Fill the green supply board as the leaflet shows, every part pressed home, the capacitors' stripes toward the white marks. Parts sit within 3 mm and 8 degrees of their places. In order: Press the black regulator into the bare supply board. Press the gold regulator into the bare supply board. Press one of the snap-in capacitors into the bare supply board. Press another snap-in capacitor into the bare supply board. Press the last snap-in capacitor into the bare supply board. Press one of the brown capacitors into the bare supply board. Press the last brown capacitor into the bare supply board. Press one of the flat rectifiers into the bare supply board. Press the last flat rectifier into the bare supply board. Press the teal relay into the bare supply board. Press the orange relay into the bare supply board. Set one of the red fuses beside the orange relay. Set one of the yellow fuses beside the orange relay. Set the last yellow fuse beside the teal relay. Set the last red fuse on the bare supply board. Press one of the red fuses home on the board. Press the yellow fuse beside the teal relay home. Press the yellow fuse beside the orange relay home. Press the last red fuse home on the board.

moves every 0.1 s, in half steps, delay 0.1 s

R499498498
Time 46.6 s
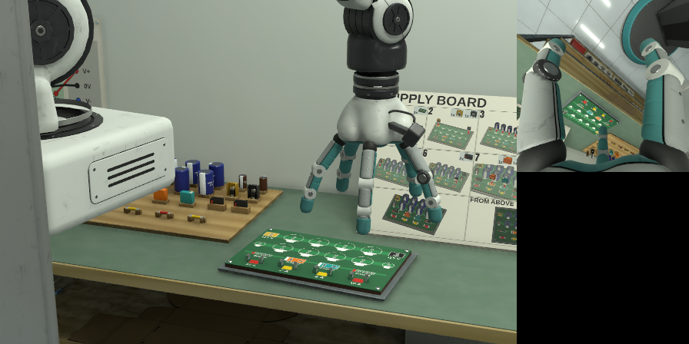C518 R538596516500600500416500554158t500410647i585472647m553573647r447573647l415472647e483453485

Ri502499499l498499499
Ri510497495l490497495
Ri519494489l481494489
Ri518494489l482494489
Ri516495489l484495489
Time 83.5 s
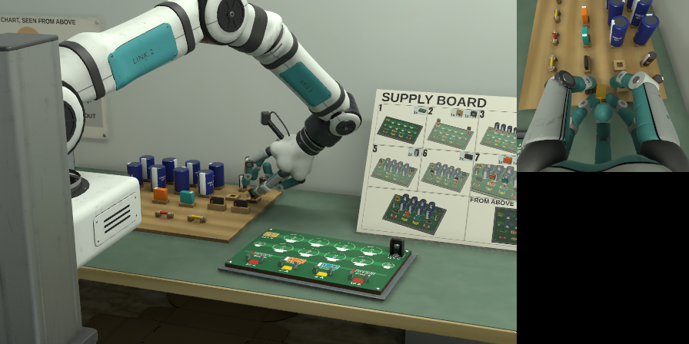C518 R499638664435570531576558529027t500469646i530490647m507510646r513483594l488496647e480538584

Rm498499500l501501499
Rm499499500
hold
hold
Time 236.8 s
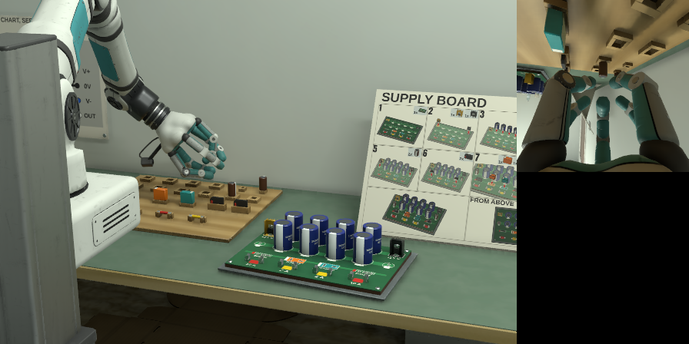C518 R475631682576565497554439558030t500469646i528491646m518525647r505494622l471491647e424526604

Rr488516515
Rr488517513
Rr487518511
Rr489515509
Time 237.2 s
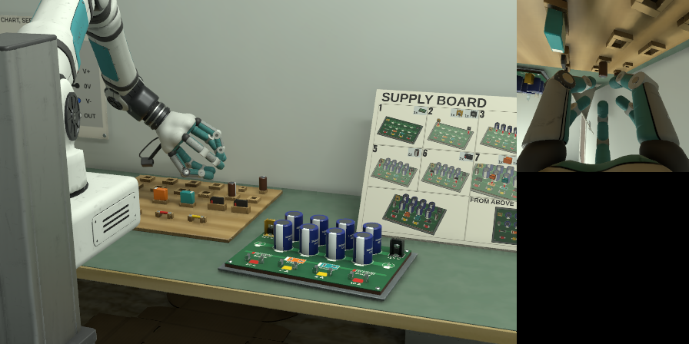C518 R475631682576565497554439558035t500469646i529491646m518525647r491512639l471491647e424526604

hold
hold
hold
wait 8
R504492498501500502500t500503500i497501500m497496499r502497500l504501499
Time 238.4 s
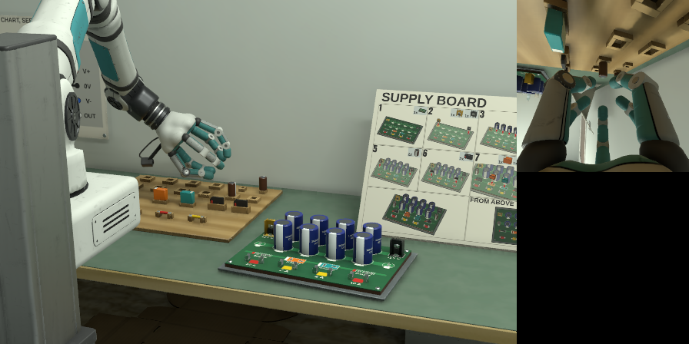C518 R475631682576565497554439558045t500469646i529491646m518525647r482524647l471491647e424526604

R504488498503502505500t500506500i494502500m496495499r503496500l506502499
R505490497506504512500t500509500i496502500r503496500
R510494497507506519500t500504500i496502500m497496500r503496500l505501500
R513496495510506524500t500505500i495502500m497496500r503496500l504501500
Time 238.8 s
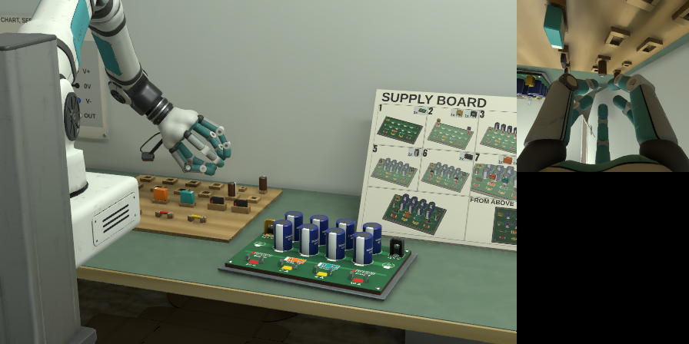C518 R476629682572570498559441555034t500476646i524492646m515520646r485521647l476493646e425524603

R514498497511508526500r503496500l504501500
R514496497509510527500t500510495i486504493m492488493r509488493l513504493
R512496498509510527500t500501500i499500500m499499500r501499500l501500500
R512494498510510528500t500506497i490503495m494492495r506492495l509503495
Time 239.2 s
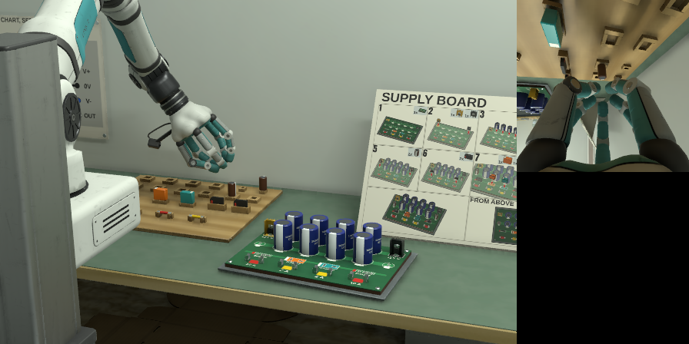C518 R478630682555584499575451545015t500483644i515495643m509512643r491512644l485495643e432519599

R513496495508510528500t500515492i480507487m488483487r512483486l520507487
R513496495508510528500t500499500i499500500m500500501r500499500l500500501
R514496497508510528500t500493504i509497505m506508505r494508505l491497505
R514496497508512528500
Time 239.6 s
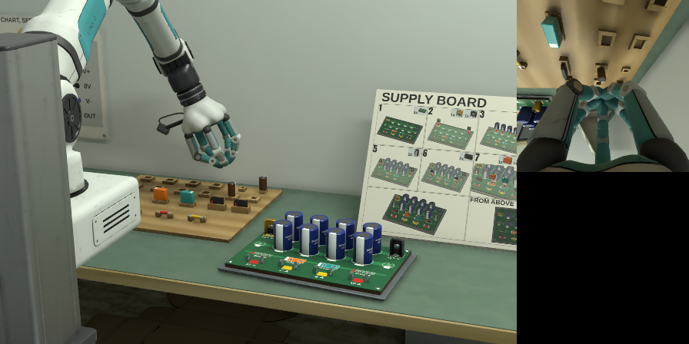C518 R480630682539592501585464537009t500486643i510496642m507509642r493509642l489496642e436518597

R514498497507512526500l493498503
R514498497507512526500
R512498496505510527500t500499500
R512500496505508522500
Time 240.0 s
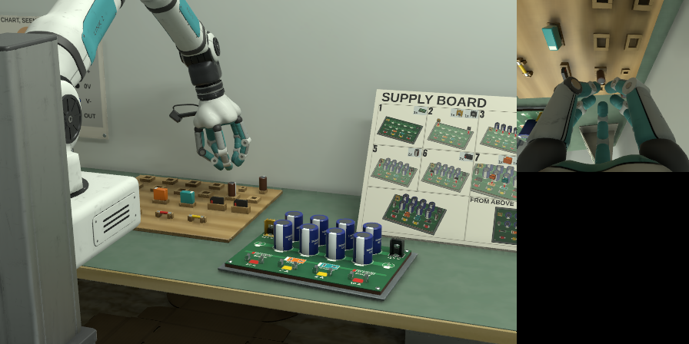C518 R482630682520598503594480528024t500480646i519494646m512516646r488516646l481493646e442518595

R510502497504506516500
R503508496500504509500
R501512497
R501510497
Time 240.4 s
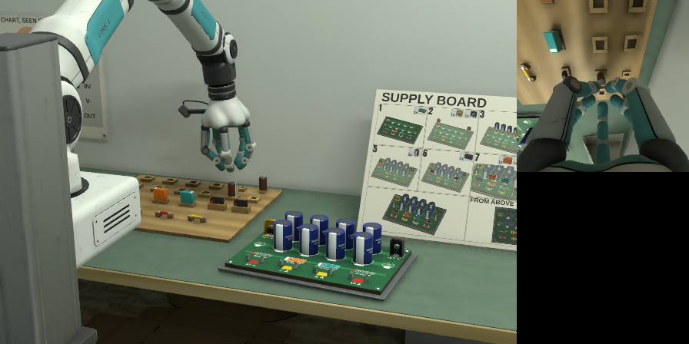C518 R483632682510599503597490524025t500480646i519494646m512516646r488516646l481493646e447520595

hold
hold
hold
R499510498503502501500
R499522498
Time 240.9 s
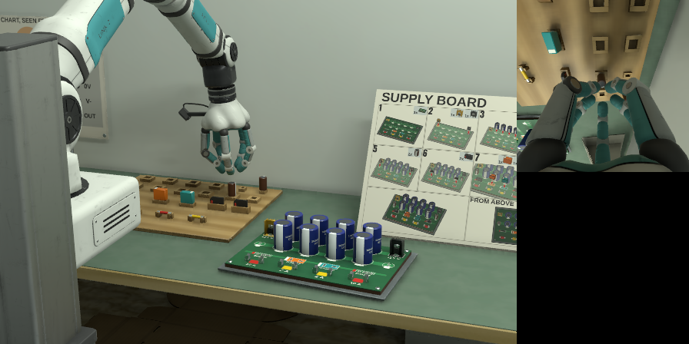C518 R484632682510599503597490524025t500479646i519494646m512516646r488516646l481493646e447520596

R499532498
R499534498
R501530497
R501518497
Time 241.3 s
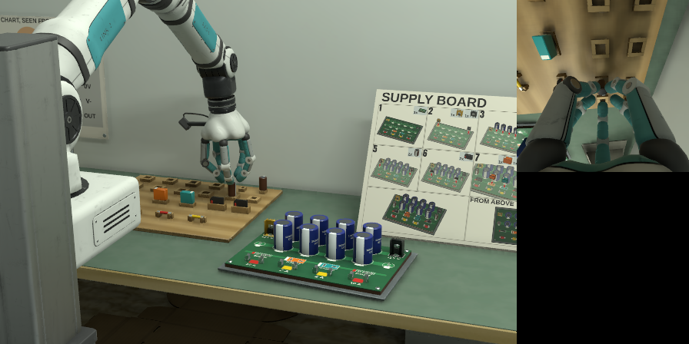C518 R483639682509599504597490523025t500479646i519494646m512516646r488516646l481493646e447523597

R501510497
R501504497
R501500497
hold
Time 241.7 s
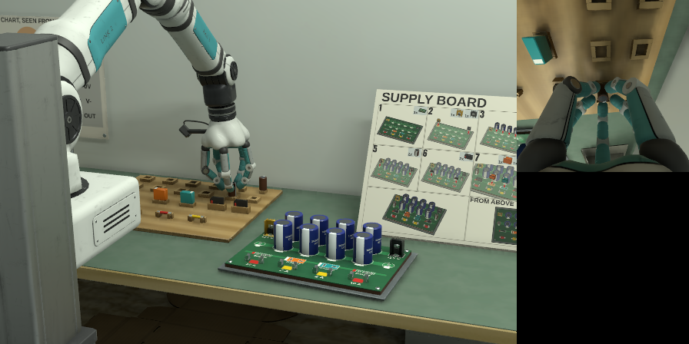C518 R483642682509599504597490523025t500479646i519494646m512516646r488516646l481493646e448525598

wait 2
Rt500503500i498501500m498498500r502498500l502501500
Rt500504500i496502500m498497500r503497500l504502500
Rt500504500m497497500r503496500
Rt500504500i496502500m497496500r503496500l504501500
Rt500504500i496501500m497496500r503496500l504501500
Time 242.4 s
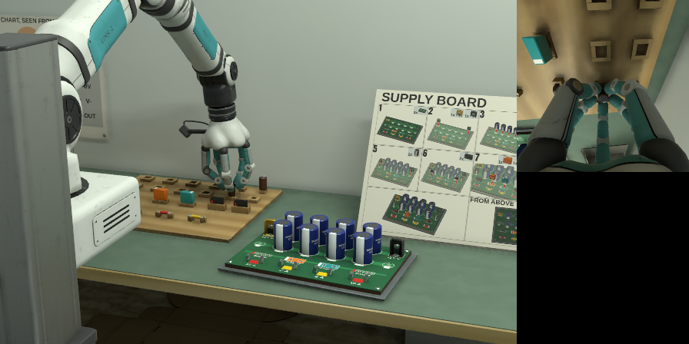C518 R483642682509599504597490523019t500483646i516495646m510514646r490514647l483495646e448525598

Rt500504500i498500500r500499500l504501500
Rt500508496i488504493m493490493r507490493l511504494
Rt500523483i468510473m481473473r520472473l531510474
Rt500534470i457514453m473463453r527463452l543514453
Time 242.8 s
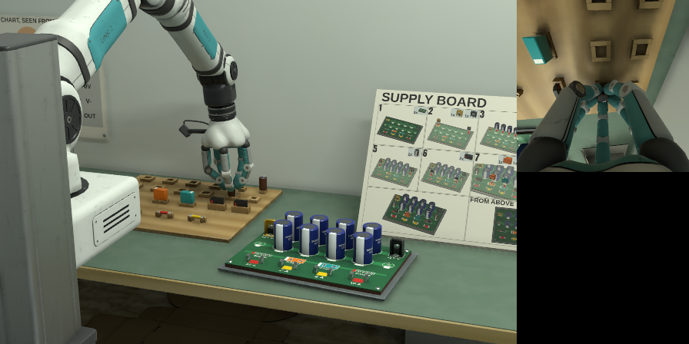C518 R483642682509599504597490523014t500485647i514495647m509512647r491513647l486495647e448525598

Rt500533470i458514454r527463453
Rt500535467i456514449m473463449r528462447l544514448
Rt500535467i456514448m473462447r528461446l544515447
hold
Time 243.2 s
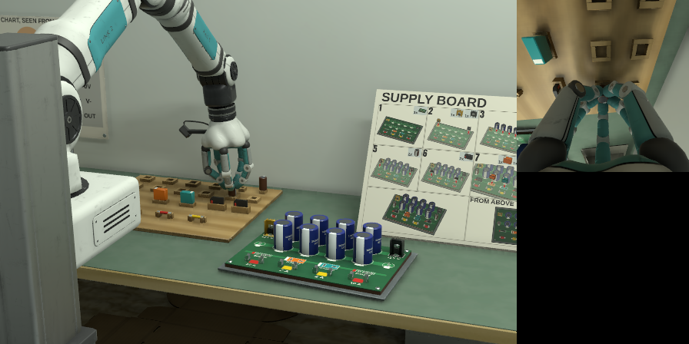C518 R483642682509599504597490523011t500487645i512496645m508511645r492511645l487496645e448525598

R501494497
R501490497
R501484497
R500480496500502500500
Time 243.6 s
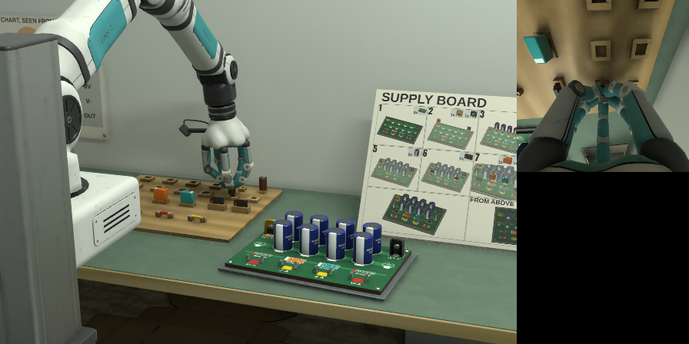C518 R483641682510599504597490523011t500488645i512496645m508511645r493512645l487496645e448524598

R501474493500504500500
R506466477501516502500
R513458451502538504500
R520464425500558504500
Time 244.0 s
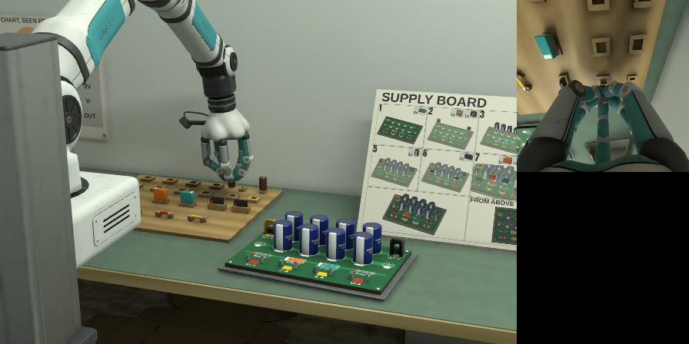C518 R484636680509599504598490517011t500488645i512496645m508511645r493512645l487496645e447520595

R523480405498574505500
R525494395498584505500
R526498394500586504500
R526500394499586503500
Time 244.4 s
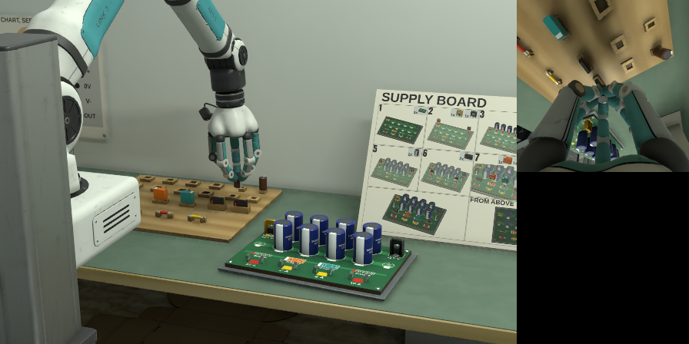C518 R489631658506600499590494458011t500488645i512496645m508511645r493512645l487496645e450506583

R525500392496586502500
R524498393496584500500
R524498393496584500500
R525500395495584498500
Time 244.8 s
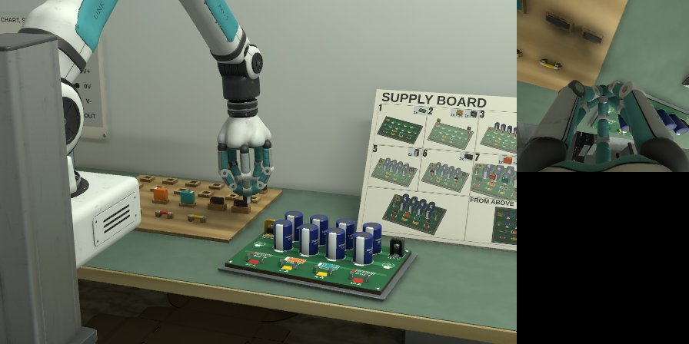C518 R493632637504600495553494416011t500488645i512496645m508511645r493512645l487496645e452501575

R525502399495580498500
R519512418495566498500
R512528444496544497500i456515449m472462446r527460445l544515446
R505536470497524499500
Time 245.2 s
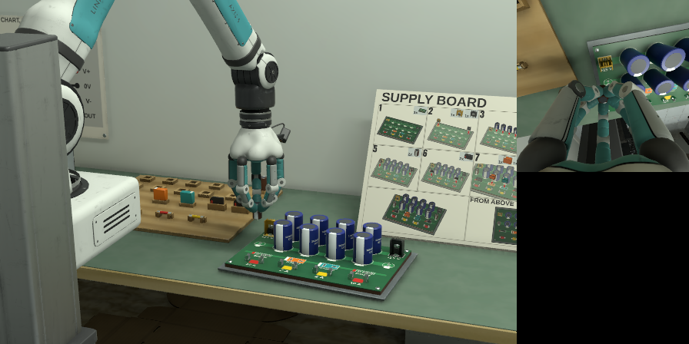C518 R498633616500600491498491400011t500488645i512496645m508511645r493512645l487496645e455496567

R501528488
R501514497
R499504498
hold
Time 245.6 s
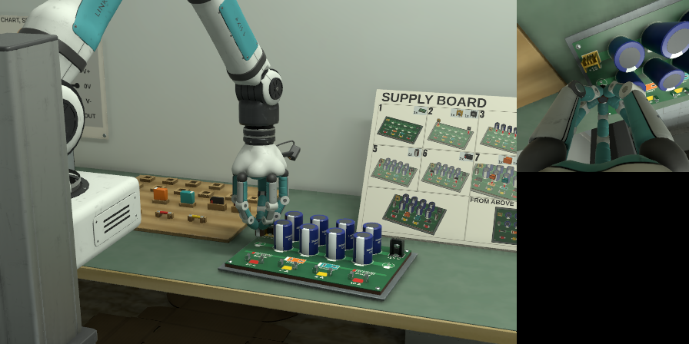C518 R499639613499599490487490401011t500488645i512497645m508511645r492511645l487496645e457499568

hold
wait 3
R497498499
hold
hold
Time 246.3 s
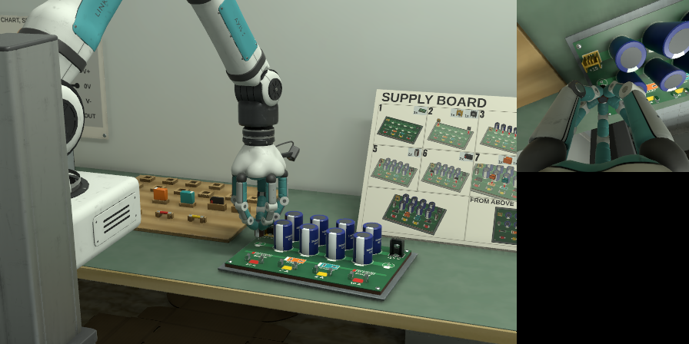C518 R499639613500599490487490401011t500488645i512497645m508511645r492511645l487496645e457499568

hold
R503504496504500498500
R502510495508500498500
R502510495
R501506497
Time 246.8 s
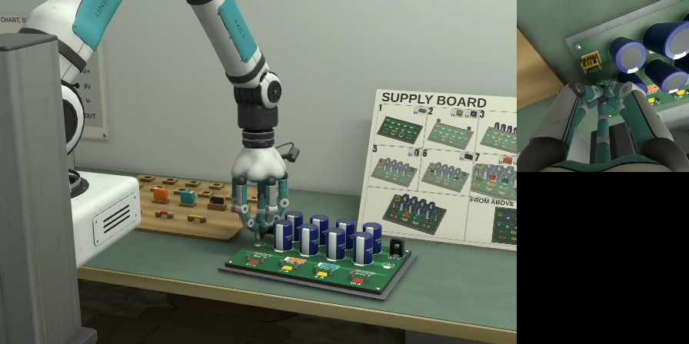C518 R499640612500600492487493401011t500488645i512497645m508511645r492511645l487496645e457499568

R500504500
R500504500
R501508497
R501512497
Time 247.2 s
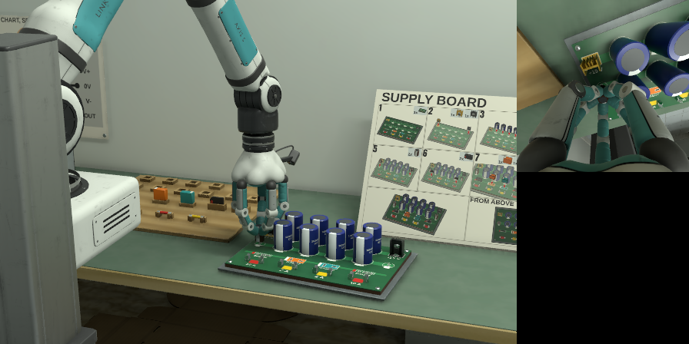C518 R499642612500600493487493401011t500488645i512497645m507511645r492511645l487496645e458499568

R501520497
R501526497
R501526497i456514447r528461445l544514447
R500532496
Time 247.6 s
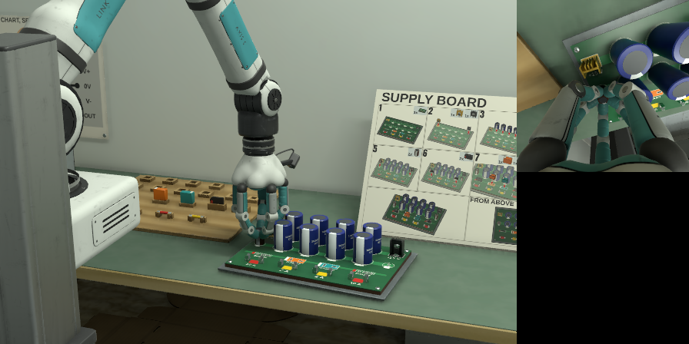C518 R499643613500600493487494401011t500488644i512497644m507511645r492512645l487496645e459500570

hold
R500532496501500502500
hold
hold
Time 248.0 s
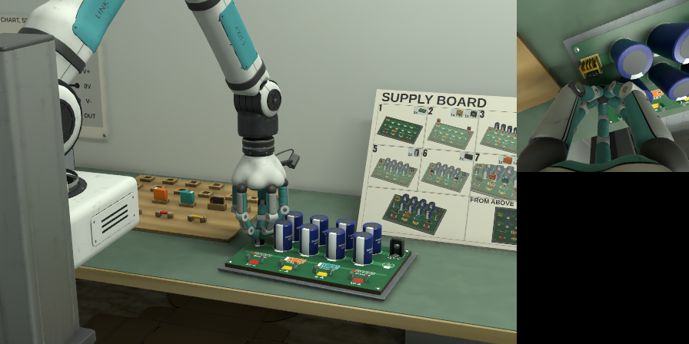C518 R499644613500600494487494401010t500488644i512497644m507511645r492512645l488496644e459500570

R500520496
R498508496
R499502498
R499496498
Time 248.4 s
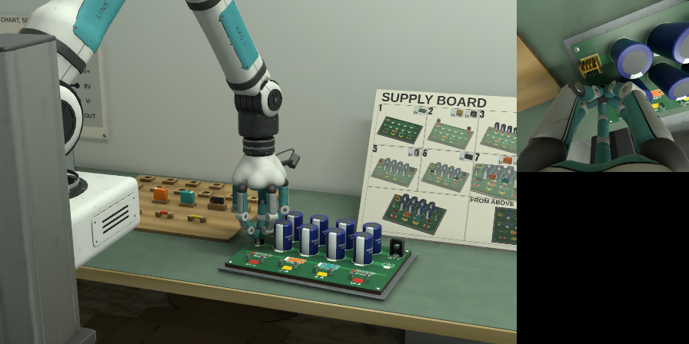C518 R499643612500600494487494401010t500488644i512497644m507511645r492511645l488496644e459500569

R501494497
hold
hold
R499498498t500520486i472509478m483476478r518475478l528509478
R499500498t500501500i499500500m500499500r500499500l501500500
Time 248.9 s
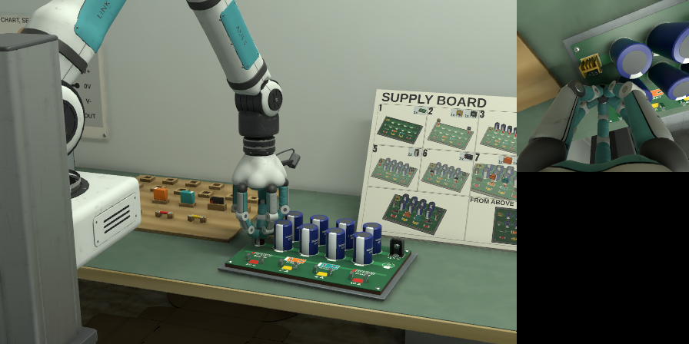C518 R499643612500600494487494401010t500488644i512496644m507511645r492511645l487496645e459500569

Rt500499500i500501500m500500501r500500501l500500501
Ri500500499m500501500r500500499l500500499
Rt500500499i500500499r500500499
Rt500500499m500500499l500500499
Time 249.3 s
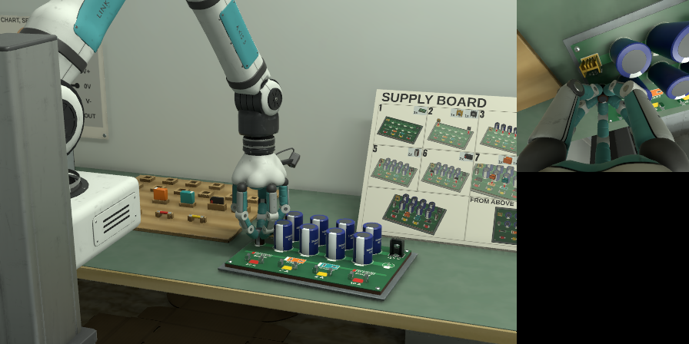C518 R499643612500600494487494401015t500485645i514496646m509513646r491513646l485495646e459500569

R499492498i500500499m500500499r500500499l500500499
R499478498500498500500t500500499m500500499
R499454503500494500500t500500499
R499436512500486500500
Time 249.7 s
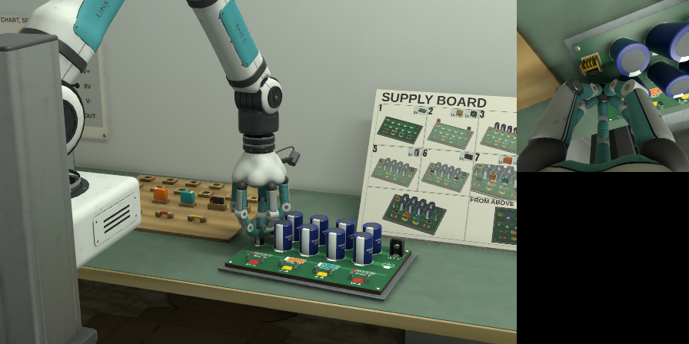C518 R499641613500600494488494401017t500484645i515495645m509513645r491514645l485495645e458499568

R500444534500466500500t500498501i503499501m502502501r499502501l498500501
R500464556501446502500t500497502i504499502r498502501l497499502
R502484573503432501500t500497502m502503501r498502501l497499502
R502496582503424501500
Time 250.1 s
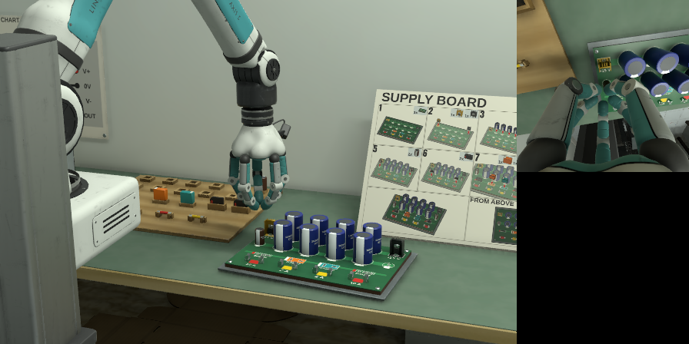C518 R499630620501600494513494401019t500483645i516495645m510514646r490514646l484495645e454496567

R502500582500420500500t500498501i501499501m501501501r499501501l498500501
R502498582500418500500
R502498582502418499500i501499500l499500500
R502498582502420499500
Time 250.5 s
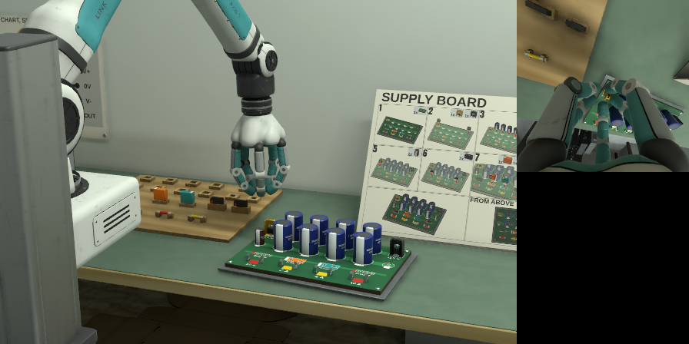C518 R500630639504600496566494425023t500481646i518494647m512516647r489516647l482494647e454502575

R500498583499420498500
R501500585499418498500
R503500584499418498500
R502498582499420498500
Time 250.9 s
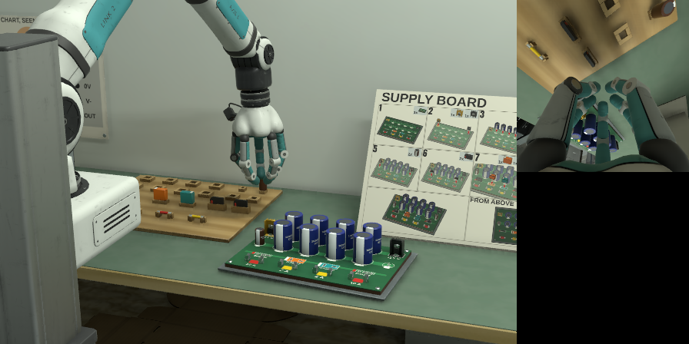C518 R500630658506600498597494478024t500480646i519494646m512516647r488516647l481494647e455511585

R502498582498420496500
R502498582498420496500
R502498582497420495500
R501500576495424496500
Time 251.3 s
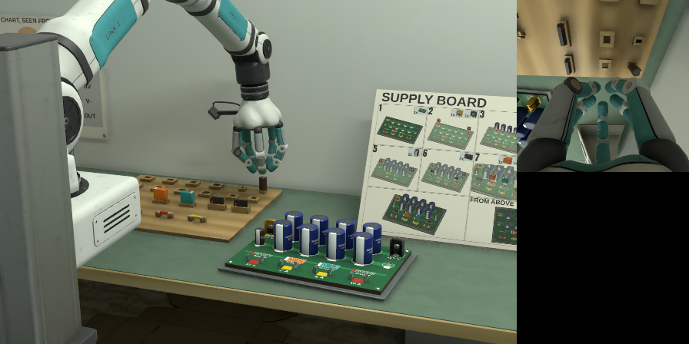C518 R500630677508600501592492538024t500480646i519494646m512516647r488516647l481494647e455522594

R500502561496440497500
R501504542499458498500
R502508521501476497500
R501510506
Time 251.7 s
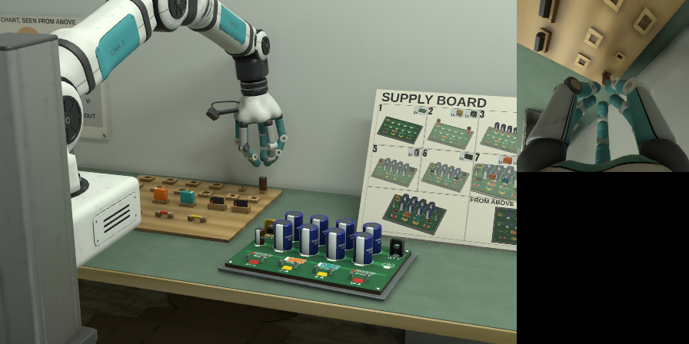C518 R501631691510599502564492577024t500480646i519494646m512516647r488516647l481494647e455537601

R500506500
R501502497
hold
hold
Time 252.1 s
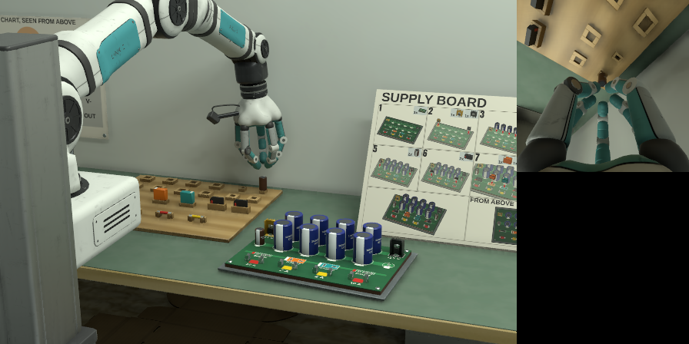C518 R501632692511599502562491578024t500480646i519494646m512516647r488516647l481494647e455538601

hold
hold
R498508496501500502500m500501500
R497520495
R499532494
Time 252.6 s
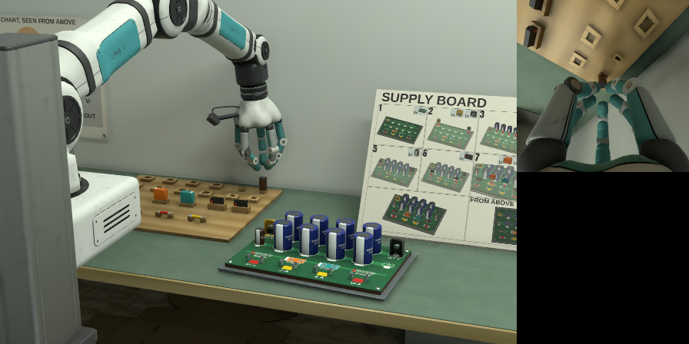C518 R501634692510599503562491578024t500480647i519494646m512516647r488516647l481494647e455538601

R501534497500502500500
R501530497
R499518498
R498510496
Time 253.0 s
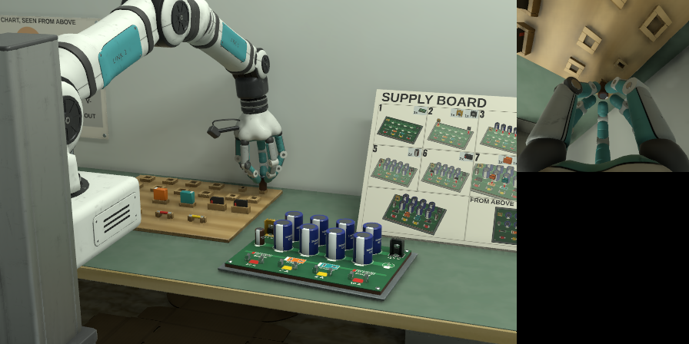C518 R501641691510599502563492577024t500480647i519494646m512517647r488516647l481494647e455542602

hold
R501500497
hold
hold
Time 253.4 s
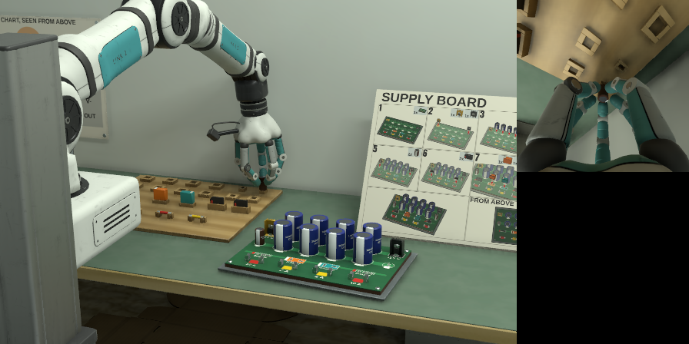C518 R501642691510599503563492577024t500480647i519494646m512517647r488516647l481494647e455542603

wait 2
Rt500503500i497501500m498496500r502497500l503501500
Rt500505500i496501500m497495500r503496500l505501500
Rt500505500r503495500
Rt500505500i496502500m497495500r503495500l505501500
Rt500501500i496502500m499499499r501498499l504501500
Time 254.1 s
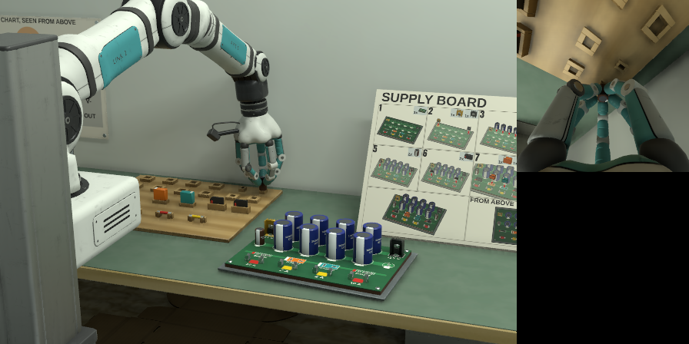C518 R501642691510599502563492577017t500484647i516494646m510513647r491513647l485495647e455542603

Rt500508496i490504495m492489493r508490493l511504494
Rt500523484i470510476m480473474r520473474l531510475
Rt500534471i459513456m473463455r527463455l542514455
Rt500532473i460513458m474464457r526465457l541514457
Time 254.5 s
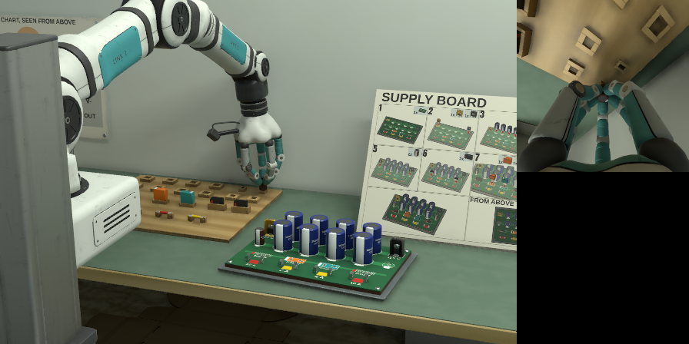C518 R501642691510599502563492577012t500486646i514495646m508512647r492511646l487496646e455542603

Rt500534471i458513454m473462452r527463452l542514453
Rt500535468i456514449m472460446r528461446l544514448
R501494497t500536467i456514447m472460444r528461444l545514446
R501490497
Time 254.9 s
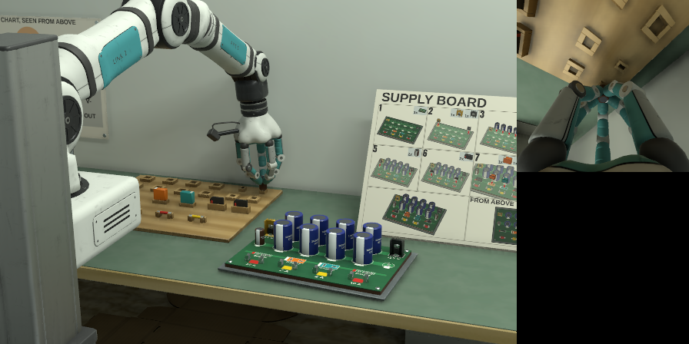C518 R501642691510599502563492577011t500488645i513496645m508512646r492511646l488496645e455542603

R501484497
R500480496
R502476495501502502500
R510458479501516502500
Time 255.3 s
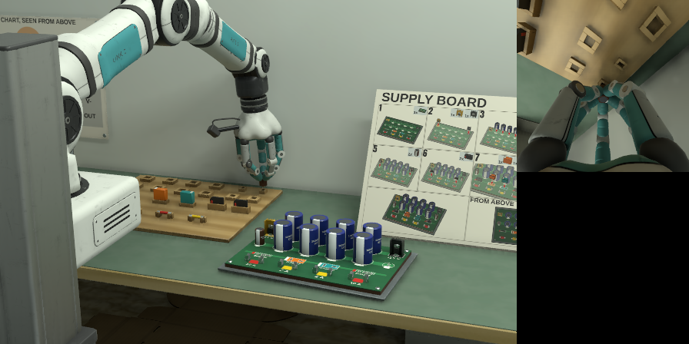C518 R501639691510599502563492577011t500488645i513496645m508512646r492511646l488496645e455541602

R523434457502536504500
R537430432505556504500
R547446413505574506500
R552468404504582507500
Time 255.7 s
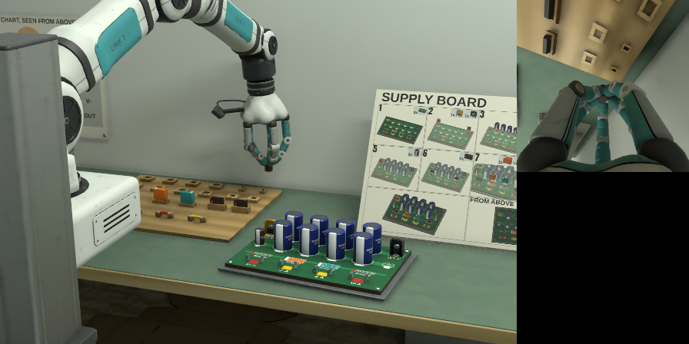C518 R505628683509600502581492558011t500488645i513496645m508512646r492511646l488496645e457528596

R552486401504584507500
R552498401504586507500
R551498399502586508500
R551498399499586507500
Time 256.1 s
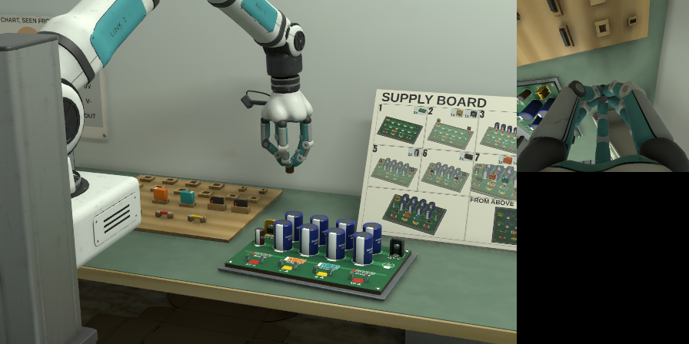C518 R518624659504600502599497490011t500488645i513496645m508512646r492511646l488496645e463514582

R552498401498584505500
R552498401498584505500
R552498401498586505500
R552498401498586505500
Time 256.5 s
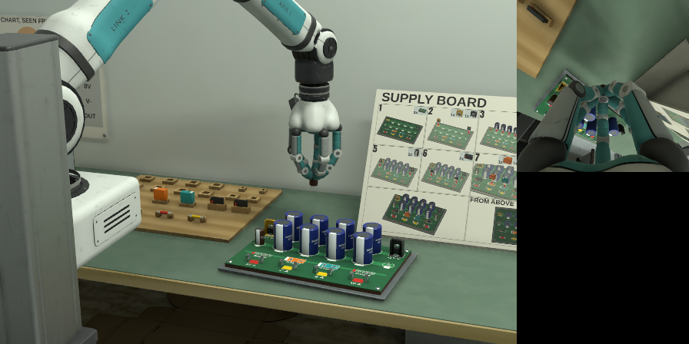C518 R529624637499600500573501432011t500488645i513496645m508512646r492511646l488496645e469509572

R552498401496586505500
R551498402496584505500
R551498402493584504500i456515446m473460443
R551500402493586504500
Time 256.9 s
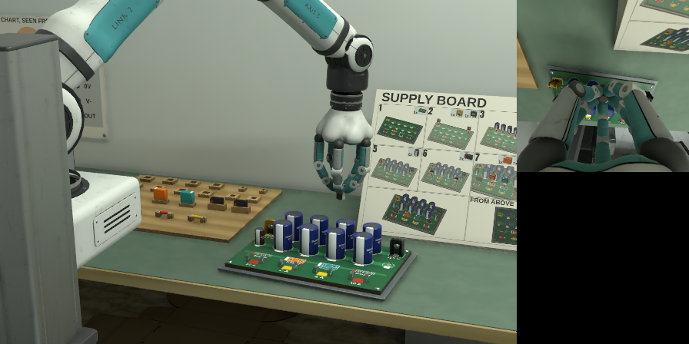C518 R539624618496600500524501403010t500488645i513496645m508512646r492511646l488496645e473508565

R551502402493586504500
R549516403493582504500
R545534409491578505500
R537550427492562502500
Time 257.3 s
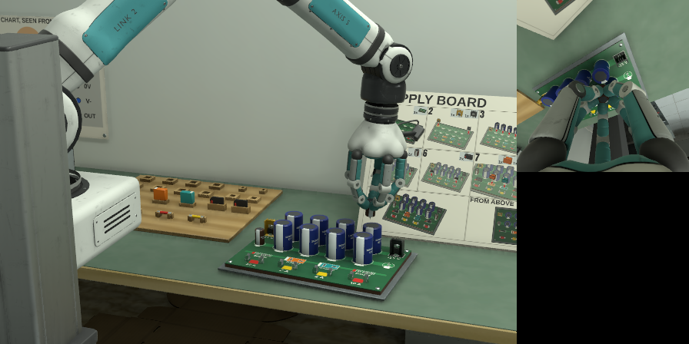C518 R551626597492600499461496408010t500488645i513496645m508511646r492511646l488496645e480509557

R524556454494540501500
R510548477497520499500
R501530493499508498500
R496512497
